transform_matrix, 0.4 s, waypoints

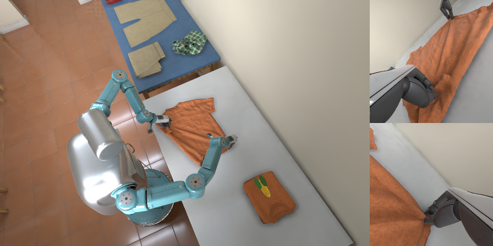R 696 -142 817, 0 0 -100, 100 5 0, 0, tips 14 40 125, 22 49 125, 7 52 126. L 404 185 815, -3 0 -100, -100 6 3, 0, tips 15 -45 120, 16 -60 124, 3 -58 123. Base. Camera 347 -535 2118, 12 46 -88, 87 -47 -12
right matrix: -0.051 0.999 0.000 0.696 0.999 0.051 0.004 -0.142 0.004 0.001 -1.000 0.817; gripper: 0.000; thumb: 0.014 0.040 0.125; index: 0.022 0.049 0.125; middle: 0.007 0.052 0.126
left matrix: -0.057 -0.998 -0.029 0.404 -0.998 0.057 0.001 0.185 0.001 0.029 -1.000 0.815; gripper: 0.000; thumb: 0.015 -0.045 0.120; index: 0.016 -0.060 0.124; middle: 0.003 -0.058 0.123
base: 0.000 0.000 0.000

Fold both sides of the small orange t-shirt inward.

right matrix: -0.051 0.999 0.000 0.696 0.999 0.051 0.003 -0.142 0.003 0.001 -1.000 0.817; thumb: 0.020 0.080 0.103; index: 0.017 0.023 0.111; middle: 0.005 0.038 0.118
left matrix: -0.056 -0.998 -0.030 0.402 -0.998 0.056 0.002 0.185 0.000 0.030 -1.000 0.814; thumb: 0.020 -0.071 0.107; index: 0.020 -0.035 0.114; middle: 0.004 -0.049 0.119
